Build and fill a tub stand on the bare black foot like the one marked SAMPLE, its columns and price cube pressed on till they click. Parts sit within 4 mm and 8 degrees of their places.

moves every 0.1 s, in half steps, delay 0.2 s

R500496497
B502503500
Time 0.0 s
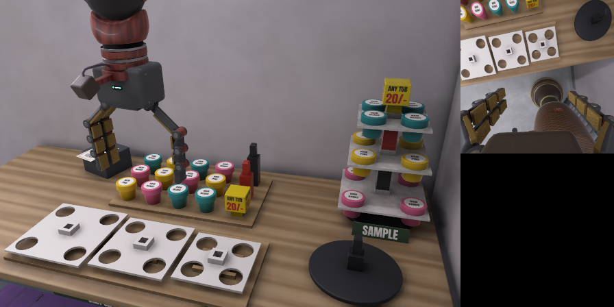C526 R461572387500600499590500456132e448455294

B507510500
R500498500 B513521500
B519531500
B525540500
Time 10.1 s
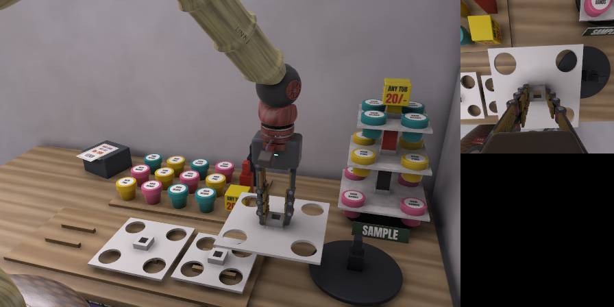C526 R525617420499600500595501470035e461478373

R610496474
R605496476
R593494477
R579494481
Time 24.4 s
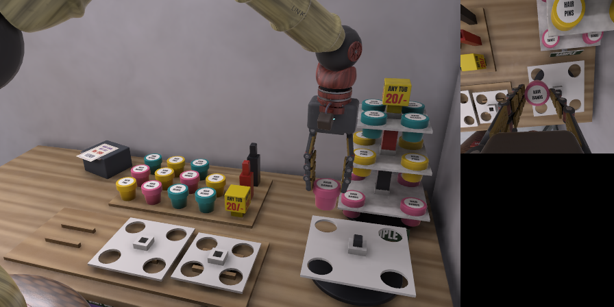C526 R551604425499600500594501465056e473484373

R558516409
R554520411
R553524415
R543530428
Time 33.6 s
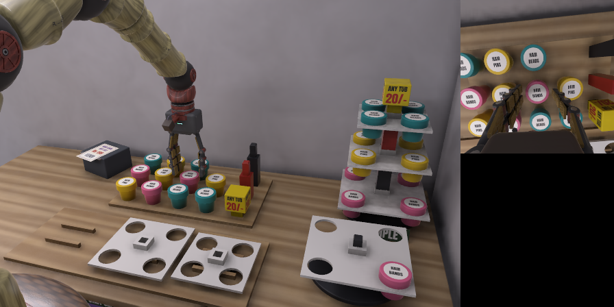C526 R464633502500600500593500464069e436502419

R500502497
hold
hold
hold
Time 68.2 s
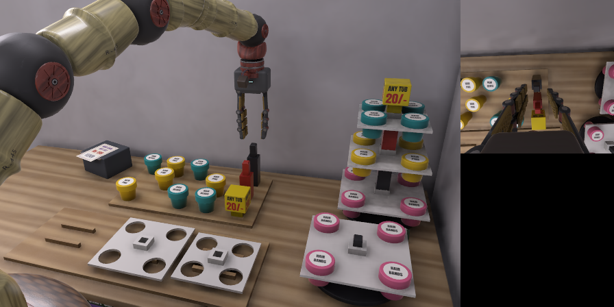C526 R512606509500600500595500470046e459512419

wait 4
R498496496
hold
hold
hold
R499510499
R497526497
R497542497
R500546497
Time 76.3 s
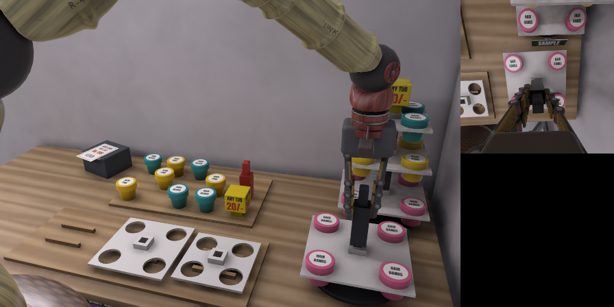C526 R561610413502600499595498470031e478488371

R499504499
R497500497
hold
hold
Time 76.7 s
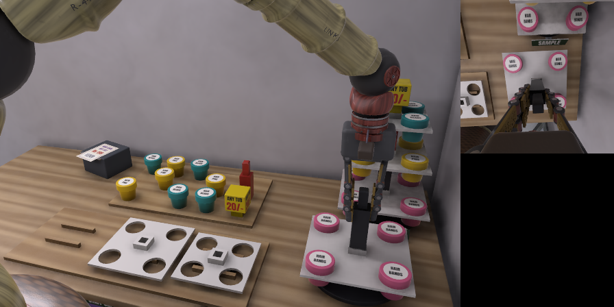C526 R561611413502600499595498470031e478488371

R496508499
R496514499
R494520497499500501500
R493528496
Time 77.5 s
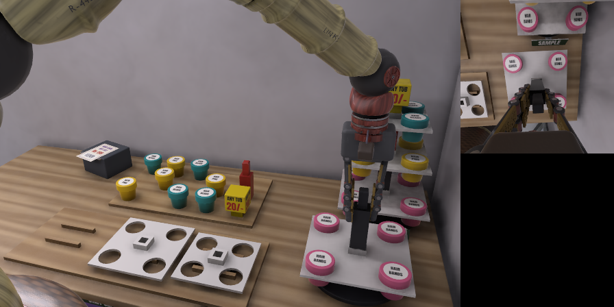C526 R561611413502600500595498470031e479489371

hold
R490554493
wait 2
R490542493
R491532495499500501500
R493522496
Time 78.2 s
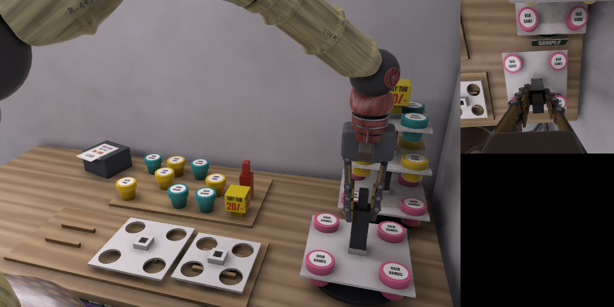C526 R561611413502600500595498470031e480490371

R496512496
R496500496499500499500
R497492497
R497490497
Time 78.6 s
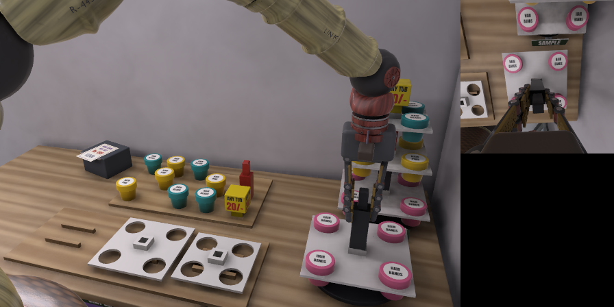C526 R561611413502600500595498470031e479489371

hold
hold
R494494497500500500500
hold
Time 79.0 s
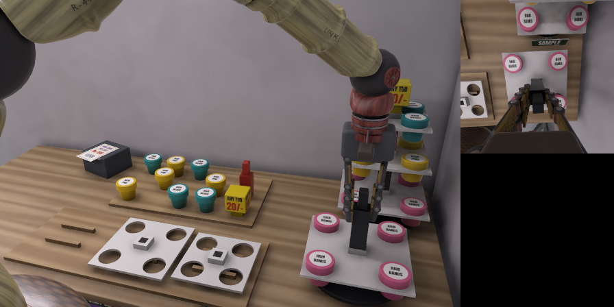C526 R561611413502600500595498470031e478488371

hold
hold
R496494499500500500515
R497492497
R497492497499500499500
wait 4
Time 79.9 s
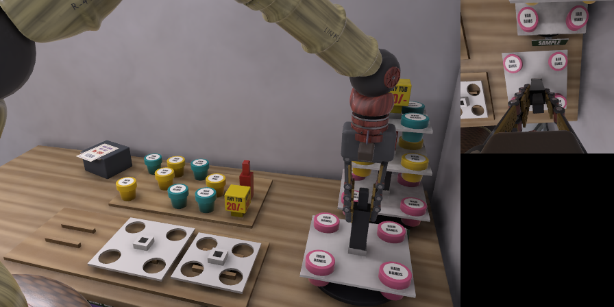C526 R561611413502600500595498470031e478488370

hold
hold
hold
hold
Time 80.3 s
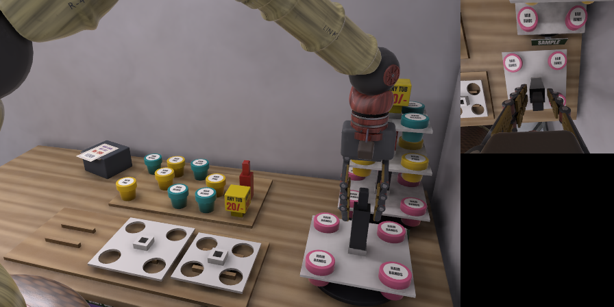C526 R561611413503600499595497470046e478488371

hold
hold
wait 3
R497478500
R497458500
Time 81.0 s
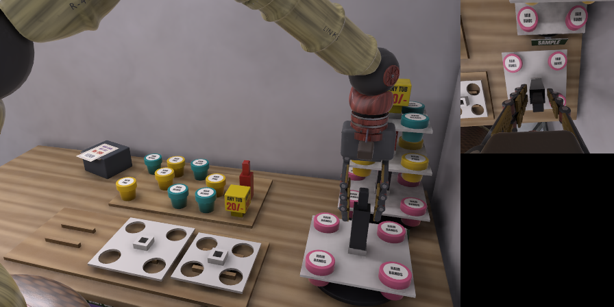C526 R561611413502600499595497470046e478488371

R496436499
R496428499
R496424499
R493430499501500501506
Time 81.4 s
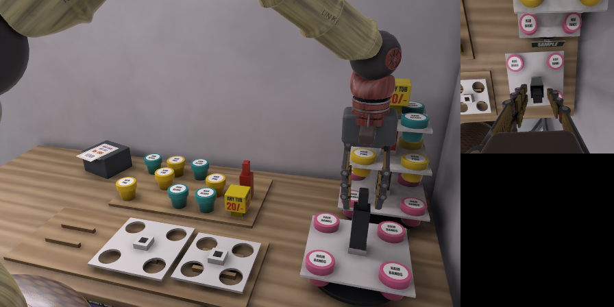C526 R561600413503600499595497470046e475483369

R472450504
R446476507
R416498514
R396512517499500501500
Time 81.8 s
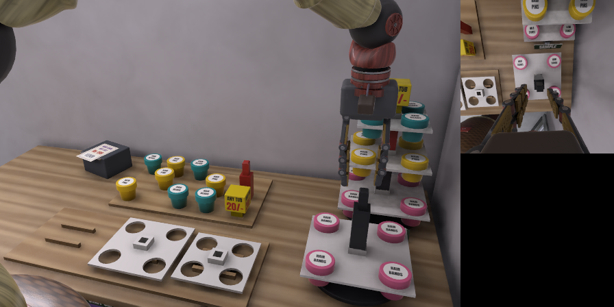C526 R556590414502600500595498470050e469478367

R386524519
R387530517500500503500
R390534517
R393536517
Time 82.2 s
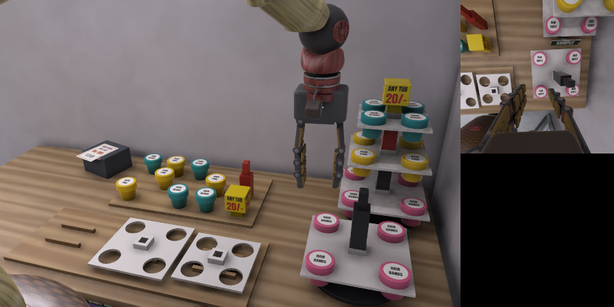C526 R534595418502600499595498470052e456472367

R392536519502500504500
R390538517
R390538517
R390540517
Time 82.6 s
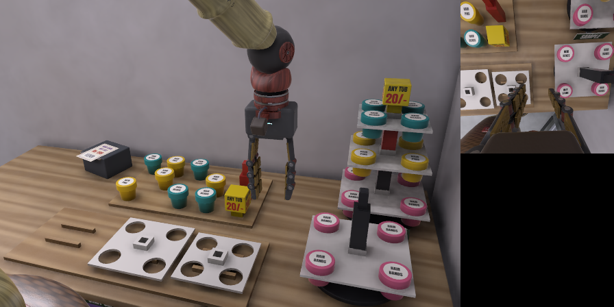C526 R511603422501600500595499469052e447469367

R392538519
R393540517
R396540517
R396540517
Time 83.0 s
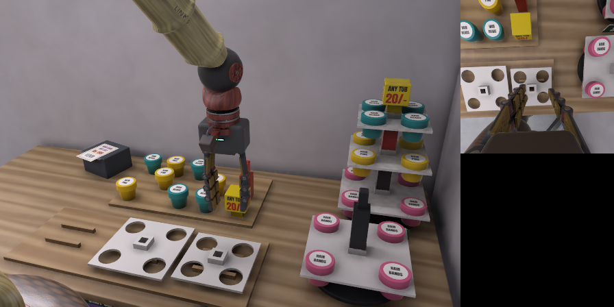C526 R489612425501600499595499469052e439468369

R394542519
R394542519
R394542519
R397540519
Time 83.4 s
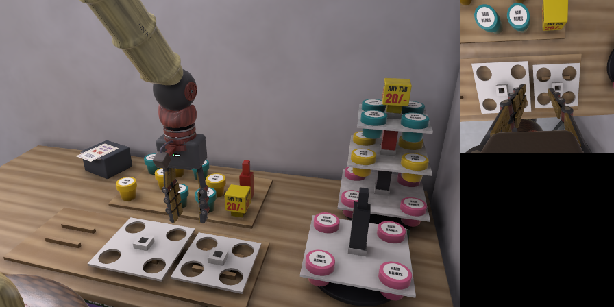C526 R467621429501600499595499469052e432469373

R407536514
R423528512503500503500
R446520507
R468512505
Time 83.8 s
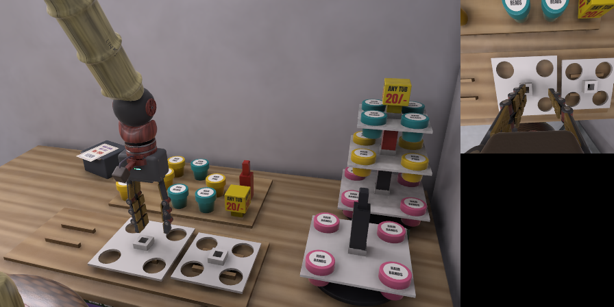C526 R447629432501600499595499469052e425472378

R487504502
hold
hold
hold
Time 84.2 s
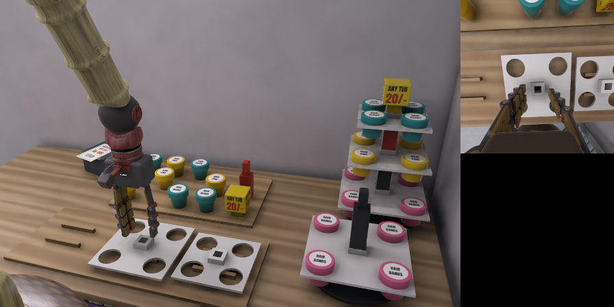C526 R443631433500600500595500469052e424473380

hold
hold
R503498497
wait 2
R501496499
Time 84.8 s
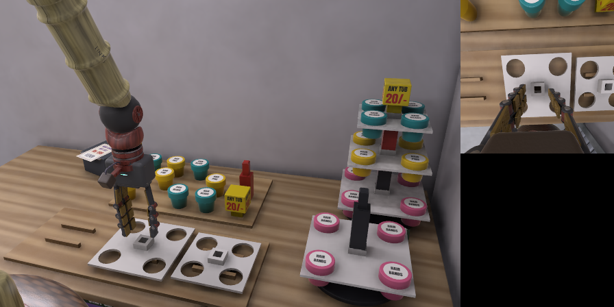C526 R443632433500600500595500469052e424473380

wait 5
R500508497
R501518496
R501526496
R501526496
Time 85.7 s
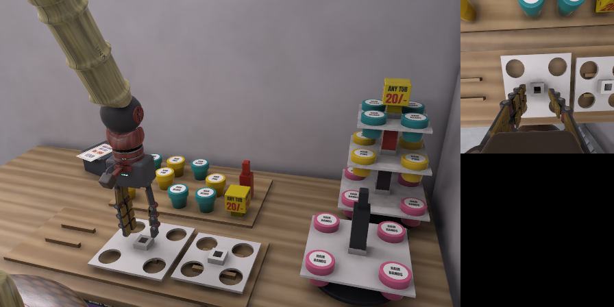C526 R443633433500600500595500469052e425474381

R500520497
R501512499500500500476
R501506499
hold
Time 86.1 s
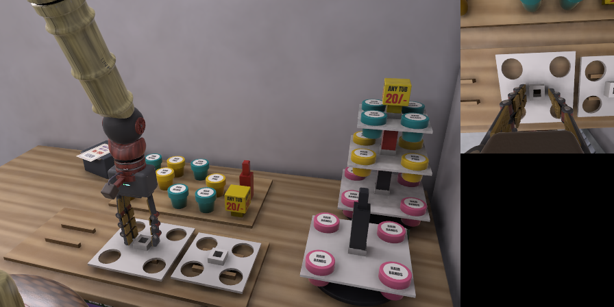C526 R443638433500600500595500469052e426477385

R500498497
hold
hold
hold
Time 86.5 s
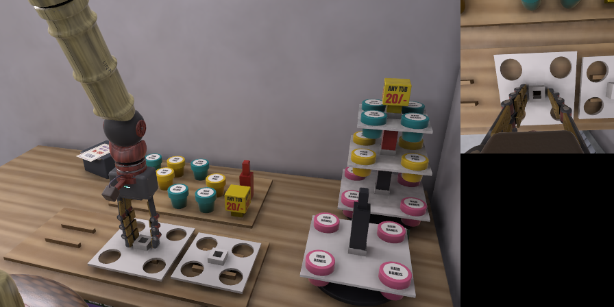C526 R443639433500600500595500469042e426477385

hold
hold
hold
R501498499500500500490
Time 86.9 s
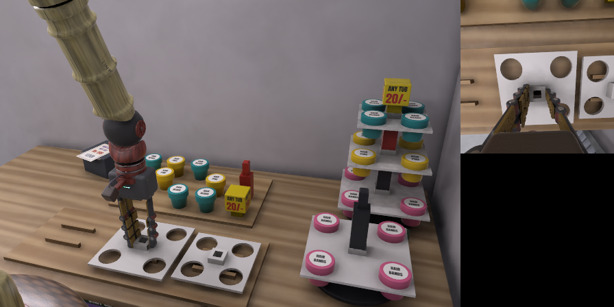C526 R443639433500600500595500469036e426477385

hold
hold
hold
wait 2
R501482496
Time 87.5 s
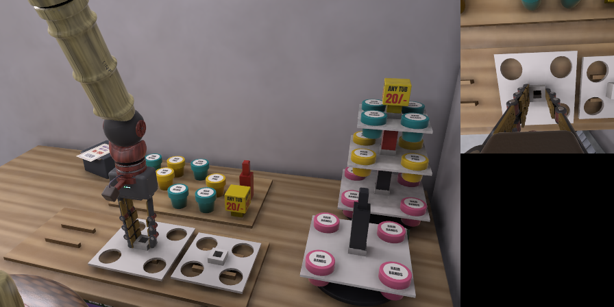C526 R443639433500600500595500469035e426477385

R507462496
R522434494
R541418489
R562416484
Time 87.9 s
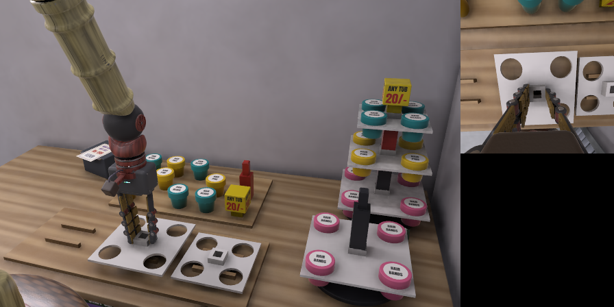C526 R445632433500600500595500469035e425473380

R579424484
R592436485
R597446482
R601452480
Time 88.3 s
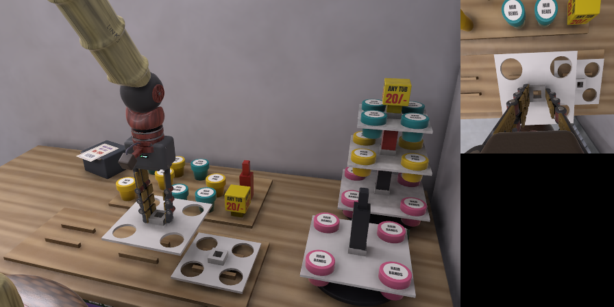C526 R460617430499600500595501469035e428467370

R603454479
R603454479
R601454480
R601454480500500497500
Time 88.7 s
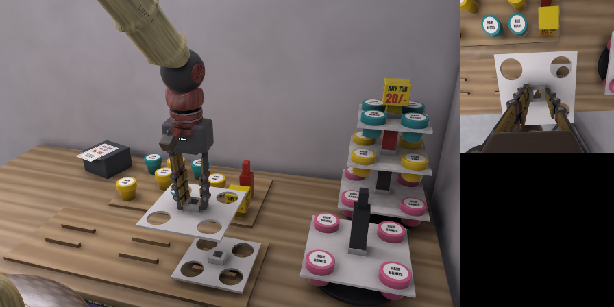C526 R481608427499600500595501469035e434465366

R603456479
R604456480
R601458480
R601458480
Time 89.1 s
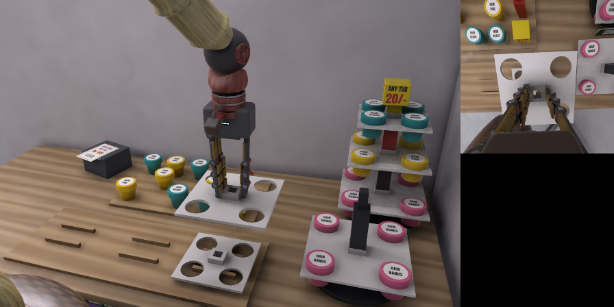C526 R502599423499600500595501470035e441466365

R601460480
R601462480
R601464480
R601464480
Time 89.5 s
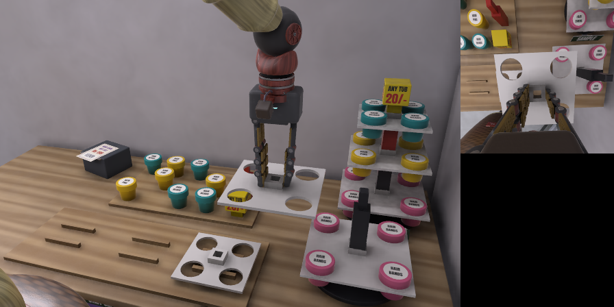C526 R524592419499600500595501470035e451468365

R601466480
R601474480
R597480482
R584494483
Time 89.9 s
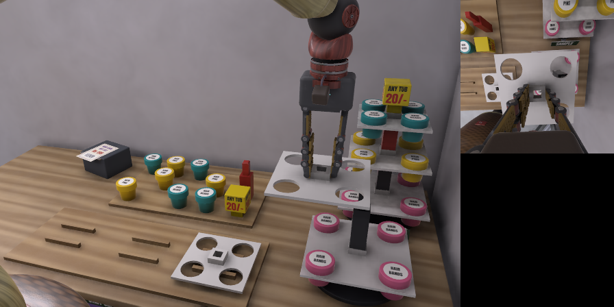C526 R546586416499600500595501470035e463473366

R568506487
R541516492
R517518497
R499510499
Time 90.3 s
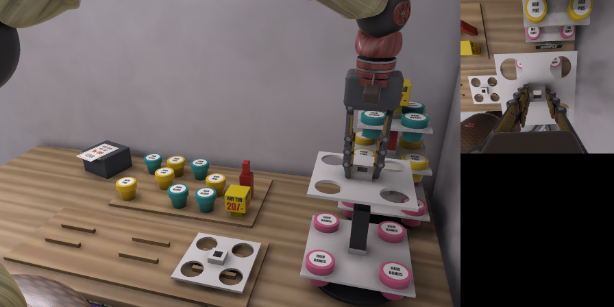C526 R562587413499600500595501470035e473480367

hold
R496494499
hold
hold
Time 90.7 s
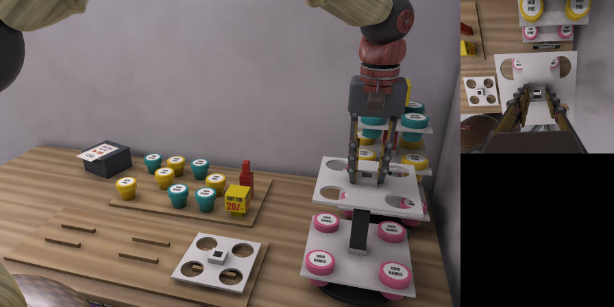C526 R562589413500600500595500470035e473481367

hold
R494494500
hold
R494494500
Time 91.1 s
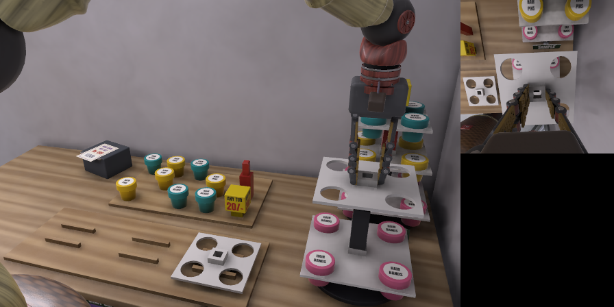C526 R562589413500600500595500469035e474481367

hold
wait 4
R496498499
R496502499
R496506499
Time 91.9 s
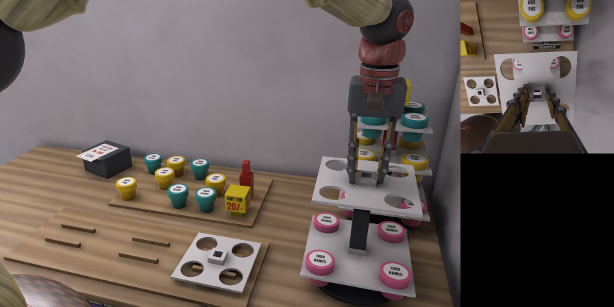C526 R562589413500600500595500469035e473481367

R496506499
R496506499
R497504500
R497506500
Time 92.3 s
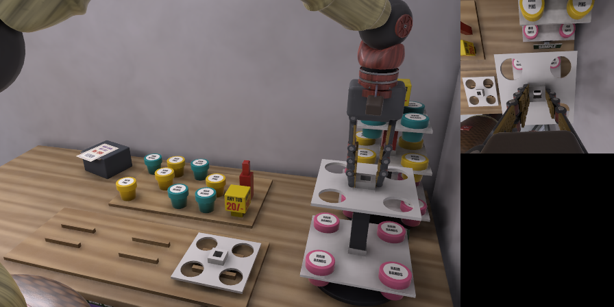C526 R561592413500600500595500469035e474481368

R499506499
R497506497
R497506497
R496506499
